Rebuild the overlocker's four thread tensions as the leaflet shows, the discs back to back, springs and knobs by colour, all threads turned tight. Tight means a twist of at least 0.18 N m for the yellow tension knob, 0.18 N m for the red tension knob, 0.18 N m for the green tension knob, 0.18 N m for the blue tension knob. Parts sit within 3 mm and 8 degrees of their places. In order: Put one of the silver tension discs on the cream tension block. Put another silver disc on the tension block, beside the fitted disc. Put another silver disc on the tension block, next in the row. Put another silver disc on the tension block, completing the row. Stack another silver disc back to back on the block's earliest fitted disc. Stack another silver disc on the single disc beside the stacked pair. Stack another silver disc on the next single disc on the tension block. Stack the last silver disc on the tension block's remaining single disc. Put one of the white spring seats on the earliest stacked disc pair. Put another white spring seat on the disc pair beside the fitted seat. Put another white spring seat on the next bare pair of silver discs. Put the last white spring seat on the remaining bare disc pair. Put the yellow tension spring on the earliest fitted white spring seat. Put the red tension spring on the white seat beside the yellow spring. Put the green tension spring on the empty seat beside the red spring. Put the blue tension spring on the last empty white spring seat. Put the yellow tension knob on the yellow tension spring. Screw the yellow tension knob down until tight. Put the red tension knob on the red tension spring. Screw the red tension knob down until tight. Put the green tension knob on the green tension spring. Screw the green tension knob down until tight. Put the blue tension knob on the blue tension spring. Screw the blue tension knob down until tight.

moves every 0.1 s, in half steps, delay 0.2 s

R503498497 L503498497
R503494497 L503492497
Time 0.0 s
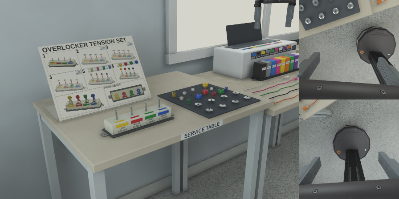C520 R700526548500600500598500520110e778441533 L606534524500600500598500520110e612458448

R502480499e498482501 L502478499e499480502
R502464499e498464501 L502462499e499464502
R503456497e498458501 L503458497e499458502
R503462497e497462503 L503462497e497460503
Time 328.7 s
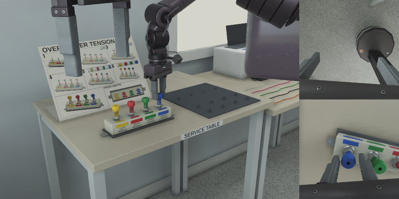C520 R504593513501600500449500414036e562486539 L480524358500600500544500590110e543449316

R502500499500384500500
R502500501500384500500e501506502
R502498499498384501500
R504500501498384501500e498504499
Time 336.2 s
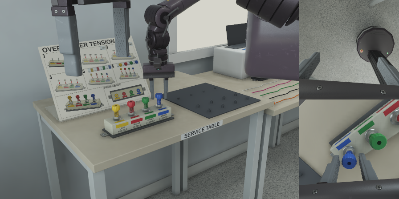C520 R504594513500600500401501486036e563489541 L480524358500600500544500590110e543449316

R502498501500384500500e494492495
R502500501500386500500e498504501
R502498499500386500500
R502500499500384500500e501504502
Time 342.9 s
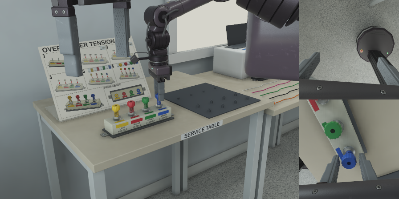C520 R504594513500600500462500593036e566498543 L480524358500600500544500590110e543449316

R502498501500384500500e493480496
R502498501500384500500
R502500499500384500500
R502500499500386500500e489480493
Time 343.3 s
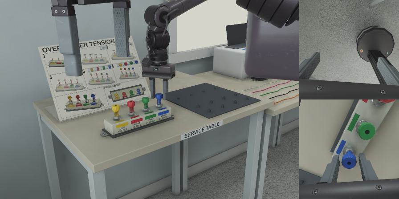C520 R504594513500600500404500529036e565494542 L480524358500600500544500590110e543449316

R502498499500386500500
R502498499500384500500
R504500499500384500500e489478491
R502498501500384500500
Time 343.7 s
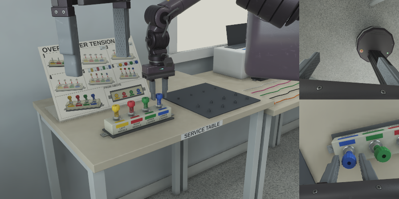C520 R504594513500600500416501445036e563490541 L480524358500600500544500590110e543449316

R502498501500384500500e494492495
R502500499498384501500
R502500499498384501500e501506502
R502498501500384500500
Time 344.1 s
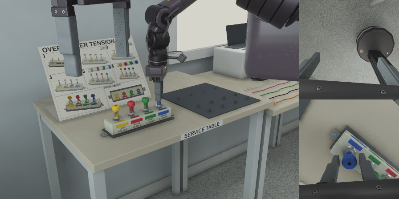C520 R504594513500600500490500400036e562486539 L480524358500600500544500590110e543449316

R502498501500386500500e501504502
R502498499500384500500
R502500499500384500500e495502497
R502500499500384500500
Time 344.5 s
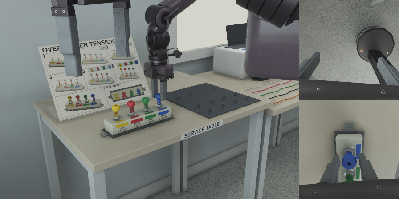C520 R504594513500600500571500429036e562486540 L480524358500600500544500590110e543449316

R502498501500384500500
R502498501500388500500
R504498499498424501500
R502498499500470500500
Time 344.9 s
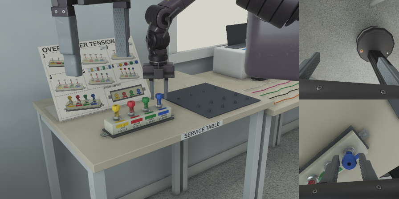C520 R504594513500600501600500510036e561484539 L480524358500600500544500590110e543449316

hold
hold
R504500501500500500464
hold
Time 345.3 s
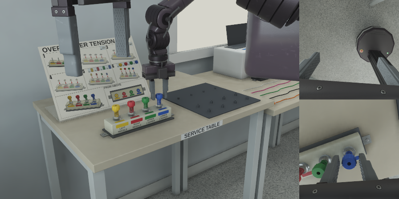C520 R504594513500600501594500533036e561483538 L480524358500600500544500590110e543449316

hold
R502498499
hold
hold
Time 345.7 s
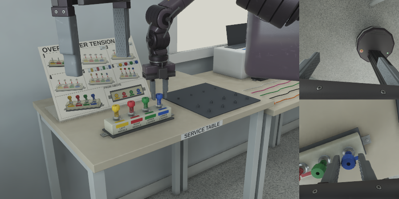C520 R504594513500600501594500533027e561483538 L480524358500600500544500590110e543449316

R504498501500504500500
R504498499500540500500
R504498499500586500500
R504498499500610500500
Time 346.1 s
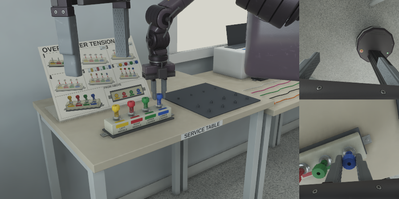C520 R504594513500600501596500528024e561483538 L480524358500600500544500590110e543449316

R502498499500616500500
R502500499500616500500
R502500501500616500500
R502500501500616500500e503518503
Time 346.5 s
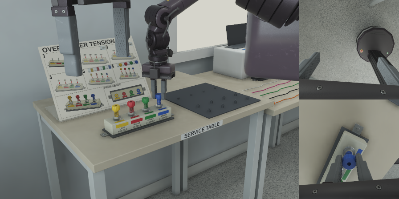C520 R504594513500600500586500449024e563488540 L480524358500600500544500590110e543449316

R502500501500616500500
R502500501500616500500
R502500501500616500500
R502500501500616500500e500518500
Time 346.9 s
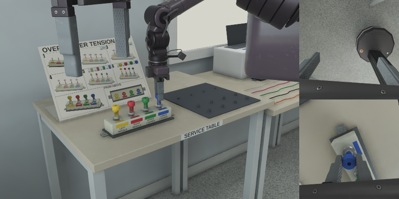C520 R504594513501600500515500401024e564492541 L480524358500600500544500590110e543449316

R502500501502616499500
R502500501502616499500
R502500501502616499500
R502500501502616499500e500514500
